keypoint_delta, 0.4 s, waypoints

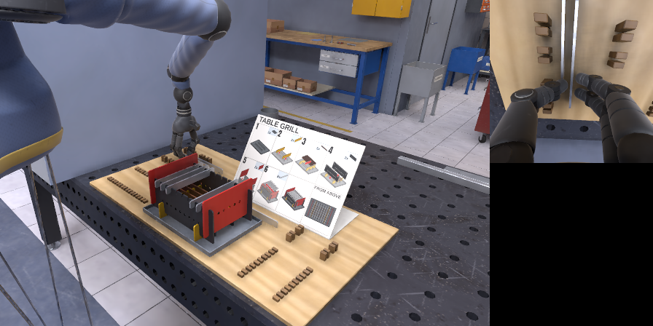R -237 681 1483, 0 100 0, -68 0 -73, 12, tips 0 -18 177, 15 17 178, -15 17 179. Base. Camera 725, 1 44 90, 100 -2 0

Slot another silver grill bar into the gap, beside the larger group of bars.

R529500472500499496506500502t500500500i500500500m500499499
